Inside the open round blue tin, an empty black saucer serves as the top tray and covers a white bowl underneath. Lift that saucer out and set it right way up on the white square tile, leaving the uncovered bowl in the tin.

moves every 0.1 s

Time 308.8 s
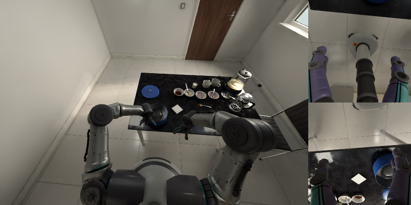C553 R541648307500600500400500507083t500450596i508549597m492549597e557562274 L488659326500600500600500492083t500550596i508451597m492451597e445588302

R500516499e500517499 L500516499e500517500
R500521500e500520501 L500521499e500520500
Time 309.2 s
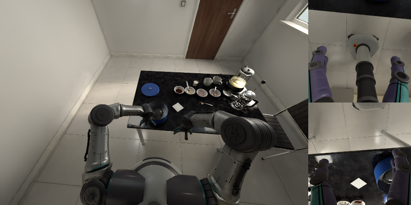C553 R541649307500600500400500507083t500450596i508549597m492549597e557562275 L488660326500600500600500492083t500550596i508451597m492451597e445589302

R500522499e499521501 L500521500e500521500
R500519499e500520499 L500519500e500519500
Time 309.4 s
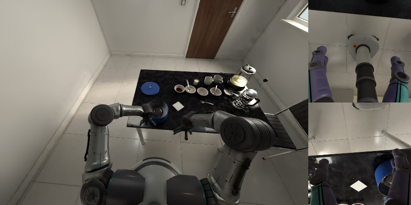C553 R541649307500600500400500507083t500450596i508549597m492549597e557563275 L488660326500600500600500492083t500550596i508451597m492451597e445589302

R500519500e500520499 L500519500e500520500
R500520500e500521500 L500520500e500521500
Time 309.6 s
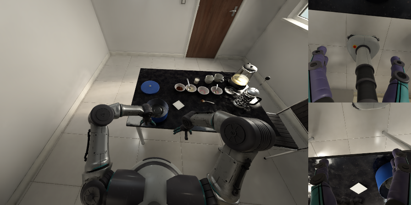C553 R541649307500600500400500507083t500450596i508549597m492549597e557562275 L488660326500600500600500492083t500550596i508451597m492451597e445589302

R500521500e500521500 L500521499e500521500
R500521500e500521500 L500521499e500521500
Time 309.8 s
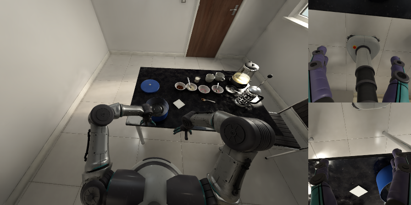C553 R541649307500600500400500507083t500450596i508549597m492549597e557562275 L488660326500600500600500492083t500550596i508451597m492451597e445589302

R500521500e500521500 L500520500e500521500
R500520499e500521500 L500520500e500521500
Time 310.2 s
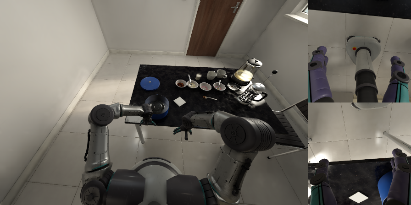C553 R541649307500600500400500507083t500450596i508549597m492549597e557562275 L488660326500600500600500492083t500550596i508451597m492451597e445589302

R499520500e500520500 L500519500e500520500
R499520500e500520500 L500519499e500520500
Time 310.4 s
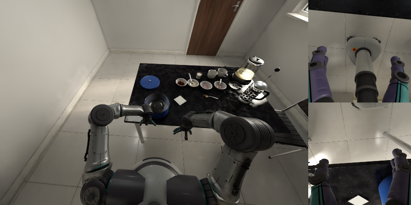C553 R541649307500600500400500507083t500450596i508549597m492549597e557563275 L488660326500600500600500492083t500550596i508451597m492451597e445589302

R500520500e500520500 L500520499e500520500
R500518500e501519498 L500518500e499519500
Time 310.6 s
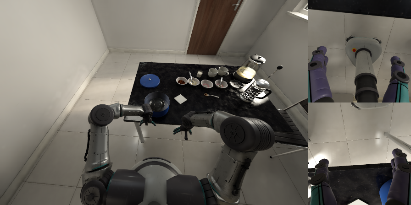C553 R541649307500600500400500507083t500450596i508549597m492549597e557563275 L488660326500600500600500492083t500550596i508451597m492451597e445589302

R500513500e502517495 L500513500e499517499
R500507499e502510496 L500507500
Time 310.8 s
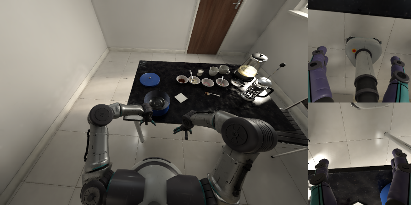C553 R541647307500600500400500507083t500450596i508549597m492549597e557562274 L488658326500600500600500492083t500550596i508451597m492451597e445588302

hold
R500500500
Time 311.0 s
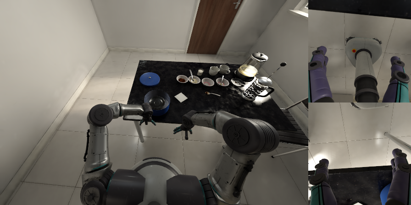C553 R541647307500600500400500507083t500450596i508549597m492549597e558563274 L488658326500600500600500492083t500550596i508451597m492451597e445589302

hold
hold
hold
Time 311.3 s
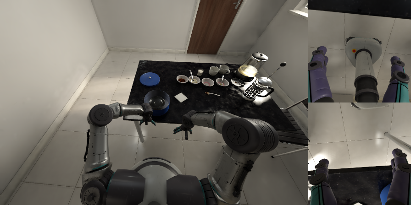C553 R541647307500600500400500507083t500450596i508549597m492549597e558563274 L488658326500600500600500492083t500550596i508451597m492451597e445589302

R499495502500496499500t500503500i500497500m500497500 L498500500
R497489505500492498500t500506500i500494500m500494500 L496500500
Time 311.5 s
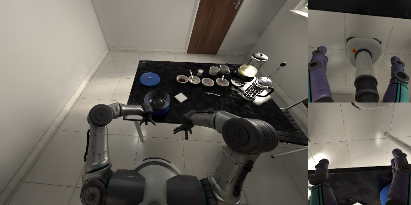C553 R541646308501600500400501505083t500451596i508548597m492548597e558563274 L487658326500600500600500492083t500550596i508451597m492451597e445589302

R493483510500486497500t500509500i500491500m500491500 L494499500
R489478516500480496500t500510500i500490500m500490500 L492499500
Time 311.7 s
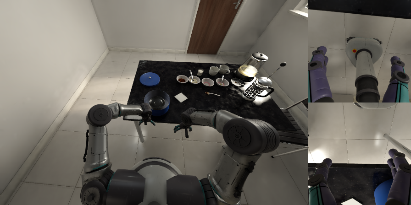C553 R539643310503600500400503495075t500456596i508543597m492543597e557562273 L486658326500600500600500492083t500550596i508451597m492451597e443589302

R486476521501475495500t500510500i500491500m500491500 L489499501
R484477524502472494500t500504501i500497501m500497501 L486499501
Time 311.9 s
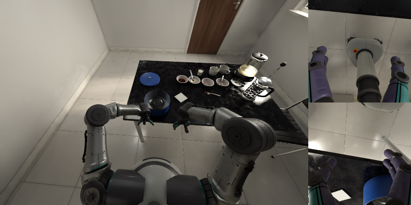C553 R536637314506600502403507477063t500463596i508537597m492537597e556563274 L484658326500600500600500492083t500550596i508451597m492451597e442589301

R482480527502471494500t500495500i500501500m500501500 L484498501
R480484529503472495500t500497499i500498499m500498499 L483498501
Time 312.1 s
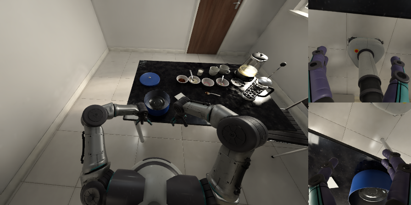C553 R533633320510599505411512456063t500462597i508536598m492536598e554564277 L481657326500600500600500492083t500550596i508451597m492451597e439588300

R479488531503472495500t500502499i500498499m500498499 L483498501
R479492533504471495500t500505499i500497499m500497499 L482498501
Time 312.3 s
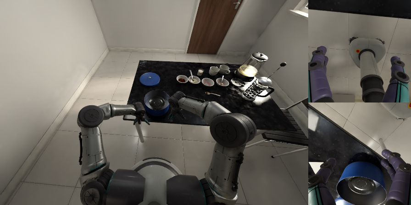C553 R528630327513599510423516439062t500461596i508534597m492534597e551566280 L477657326500600500600500492083t500550596i508451597m492451597e436588299

R477496534505471496500t500509500i500495500m500495500 L481498501
R476500535505472497500t500518499i500487500m500487500 L482498501
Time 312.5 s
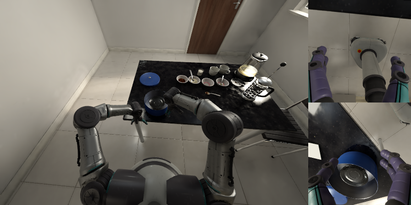C553 R523629335513598516439520424056t500466596i508533597m492533597e547570284 L473657327500600500600500492083t500550596i508451597m492451597e432588298

R476504536505472497500t500501500i500501500m500501500 L483498501
R477507538506471498500t500495500i500504500m500504500 L483498502
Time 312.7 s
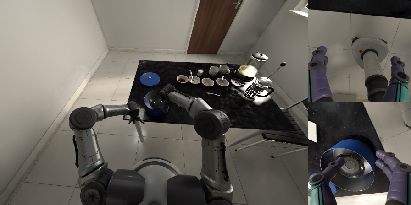C553 R518630343511597521456524413042t500474596i508527597m492527597e543576288 L469656327500600500600500492083t500550596i508451597m492451597e430588297

R477511538507472498500 L484498501
R477515536507473499500 L486498501
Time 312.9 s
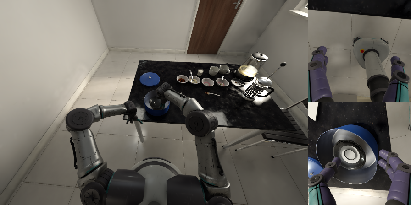C553 R513632351507596528476529407054t500467596i508532597m492532597e538583292 L465656327500600500600500492083t500550596i508451597m492451597e427588295

R480518530505476499500 L488499501
R485519524504480500500 L490499500
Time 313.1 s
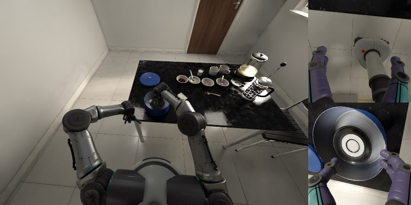C553 R508636358502595532494532406055t500466596i508533597m492533597e533592295 L463656328500600500600500492083t500550596i508451597m492451597e425588295

R492516515504487500500 L493499500
R497512507503492500500 L496499500
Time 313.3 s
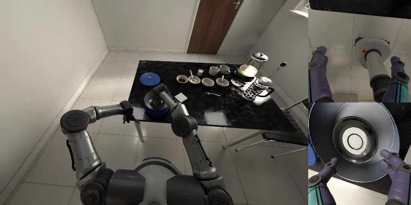C553 R506640362498594535504535406056t500466596i508533597m492533597e530599296 L461656328500600500600500492083t500550596i508451597m492451597e424588294

R499506502 L498499500
hold
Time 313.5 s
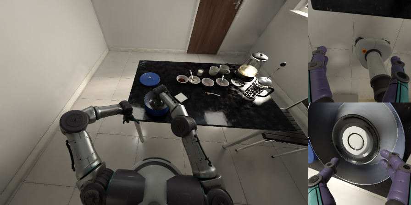C553 R505642362497593535507536407056t500466596i508533597m492533597e530600296 L460655328500600500600500492083t500550596i508451597m492451597e423588294

R500500500 L500500500
hold
hold
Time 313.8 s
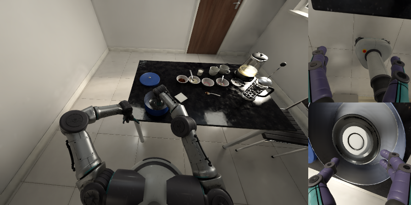C553 R505642362497593536507536407056t500466596i508533597m492533597e530601296 L460655328500600500600500492083t500550596i508451597m492451597e423588294

R500502502501498500500
R500506503501496500500
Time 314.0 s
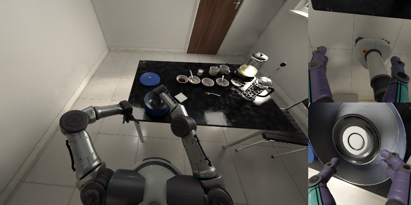C553 R505642363497593536508536407056t500466596i508533597m492533597e530601297 L460655328500600500600500492083t500550596i508451597m492451597e424588294

R500512502500496501500
R501518501500497501500
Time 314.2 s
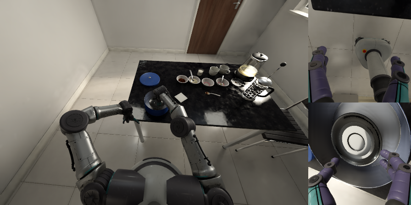C553 R505645363495593536511536407056t500466596i508533597m492533597e530603297 L460655328500600500600500492083t500550596i508451597m492451597e424588294

R501521501
R500521500
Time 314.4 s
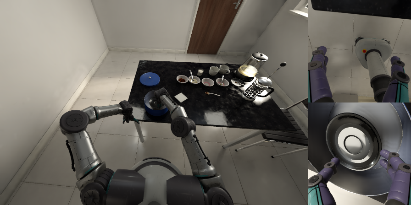C553 R506650363494593536512536408056t500466596i508533597m492533597e530605297 L460655328500600500600500492083t500550596i508451597m492451597e424588294

R499518500
R500515500
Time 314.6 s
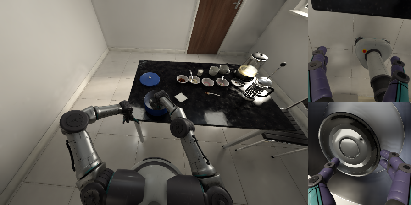C553 R505654364494593536512537408056t500466596i508533597m492533597e530608297 L460655328500600500600500492083t500550596i508451597m492451597e424588294

R500511500
R500506500
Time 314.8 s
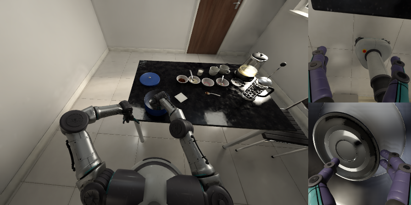C553 R505656364495593536512536408056t500466596i508533597m492533597e529610297 L460655328500600500600500492083t500550596i508451597m492451597e424588294

R500503500
hold
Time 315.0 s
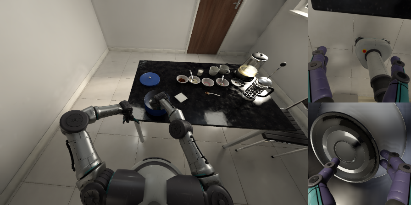C553 R506657364495593536512537408056t500466596i508533597m492533597e529611297 L460655328500600500600500492083t500550596i508451597m492451597e424588294

hold
hold
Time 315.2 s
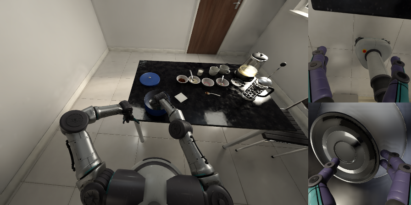C553 R506657364495593536512537408056t500466596i508533597m492533597e529611297 L460655328500600500600500492083t500550596i508451597m492451597e424588294

R500499499501500499500t500505500i500497500m500497500
Rt500507500i500495500m500495500
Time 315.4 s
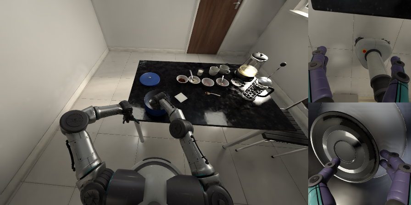C553 R505657363495593537513537408052t500468596i508532597m492532597e529610297 L460655328500600500600500492083t500550596i508451597m492451597e424589294

R501500499t500505500i500495500m500495500
Ri500495500m500495500
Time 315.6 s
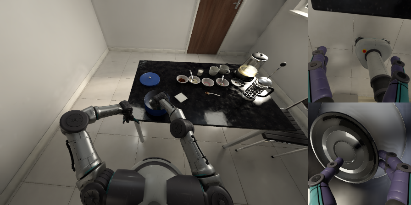C553 R506657363495593537513537408046t500472596i508529597m492529597e530609297 L460655328500600500600500492083t500550596i508451597m492451597e424588294

Ri500495500m500495500
R500501500i500495500m500495500
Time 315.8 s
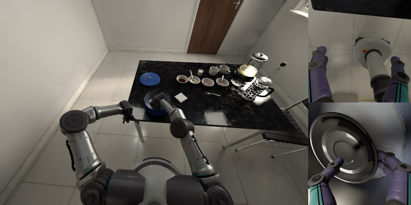C553 R506657363495593537513537408043t500472596i508526597m492526597e530609297 L460655328500600500600500492083t500550596i508451597m492451597e424589294

Rt500503500i500495500m500495500
R500501499t500505500i500495500m500495500
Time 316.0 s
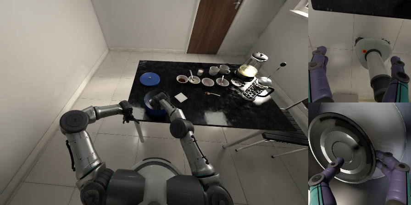C553 R506658363495593537513537408039t500473596i508524597m492524597e530609297 L460655328500600500600500492083t500550596i508451597m492451597e424589294

Rt500505500i500495500m500495500
R500500499t500505500i500495500m500495500
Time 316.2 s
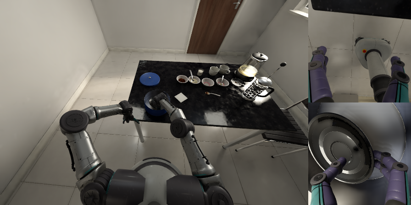C553 R506658363495593537512537408034t500476596i508521597m492521597e530609297 L460655328500600500600500492083t500550596i508451597m492451597e424588294

R500500499t500505500i500495500m500495500
Rt500505500i500495500m500495500
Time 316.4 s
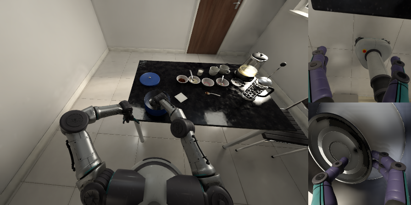C553 R506658363495593537512537408028t500479596i508519597m492519597e530608297 L460655328500600500600500492083t500550596i508451597m492451597e424588294

R500501500t500505500i500495500m500494500
Rt500506500i500494500m500494500
